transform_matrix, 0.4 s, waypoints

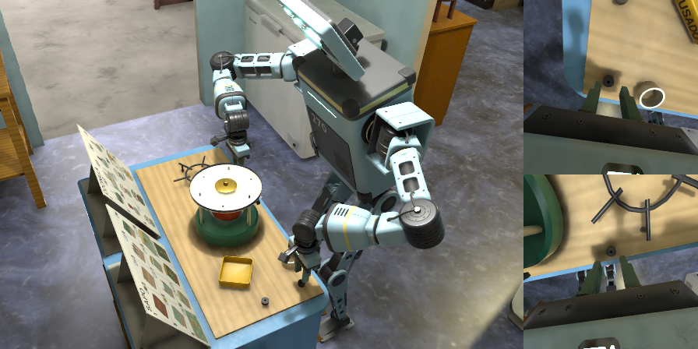R 357 -182 89, 0 0 -100, 0 -100 0, 33. L 380 337 63, 1 0 -100, 0 -100 0, 33. Base. Camera 937 1118 1247, -36 -68 -64, -89 45 2
right matrix: 1.000 -0.001 0.005 0.357 -0.001 -1.000 0.003 -0.182 0.005 -0.003 -1.000 0.089; gripper: 0.033
left matrix: 1.000 0.001 0.007 0.380 0.001 -1.000 -0.001 0.337 0.007 0.001 -1.000 0.063; gripper: 0.033
base: 0.000 0.000 0.000

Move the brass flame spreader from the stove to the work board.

right matrix: 1.000 -0.002 0.001 0.358 -0.002 -1.000 0.001 -0.183 0.001 -0.001 -1.000 0.103
left matrix: 1.000 0.000 0.004 0.415 0.000 -1.000 -0.001 0.222 0.004 0.001 -1.000 0.176
